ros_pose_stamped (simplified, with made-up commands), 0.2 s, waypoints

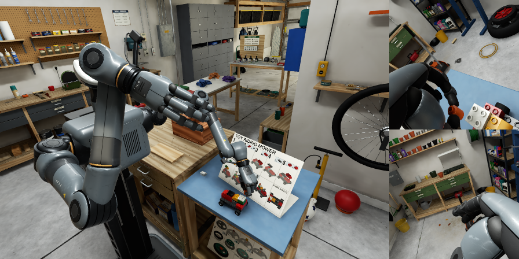R 537 13 1528, 33 75 -57, 91 -41 -1, 96, tips 17 -13 122, 29 106 123, 6 107 125, -18 107 121. L 500 385 934, 5 -2 -100, -88 47 -5, 3, tips 16 -31 107, 25 -57 109, 6 -45 64, -13 -42 57. Base. Camera 832 -306 1687, -61 65 -46, 75 66 -7
right_pose: {position: {x: 0.5368, y: 0.0126, z: 1.5281}, orientation: {x: -0.744, y: -0.481, z: -0.386, w: 0.256}}
right_gripper: {position: 0.0960}
right_thumb: {thumb_x: 0.0169, thumb_y: -0.0127, thumb_z: 0.1219}
right_index: {index_x: 0.0291, index_y: 0.1060, index_z: 0.1235}
right_middle: {middle_x: 0.0056, middle_y: 0.1070, middle_z: 0.1246}
right_ring: {ring_x: -0.0180, ring_y: 0.1068, ring_z: 0.1211}
left_pose: {position: {x: 0.5001, y: 0.3847, z: 0.9337}, orientation: {x: -0.513, y: 0.858, z: -0.020, w: 0.015}}
left_gripper: {position: 0.0032}
left_thumb: {thumb_x: 0.0165, thumb_y: -0.0313, thumb_z: 0.1072}
left_index: {index_x: 0.0248, index_y: -0.0570, index_z: 0.1089}
left_middle: {middle_x: 0.0056, middle_y: -0.0449, middle_z: 0.0638}
left_ring: {ring_x: -0.0135, ring_y: -0.0421, ring_z: 0.0566}
base: {forward: 0.0000, left: 0.0000, turn_left: 0.000}

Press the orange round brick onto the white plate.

right_pose: {position: {x: 0.5370, y: 0.0128, z: 1.5280}, orientation: {x: -0.744, y: -0.481, z: -0.387, w: 0.256}}
right_thumb: {thumb_x: 0.0168, thumb_y: -0.0127, thumb_z: 0.1219}
right_index: {index_x: 0.0291, index_y: 0.1059, index_z: 0.1235}
left_pose: {position: {x: 0.4970, y: 0.3805, z: 0.9235}, orientation: {x: -0.508, y: 0.861, z: -0.019, w: 0.014}}
left_gripper: {position: 0.0000}
left_thumb: {thumb_x: 0.0182, thumb_y: -0.0397, thumb_z: 0.1037}
left_index: {index_x: 0.0239, index_y: -0.0483, index_z: 0.1040}
left_middle: {middle_x: 0.0056, middle_y: -0.0450, middle_z: 0.0638}
left_ring: {ring_x: -0.0132, ring_y: -0.0413, ring_z: 0.0571}
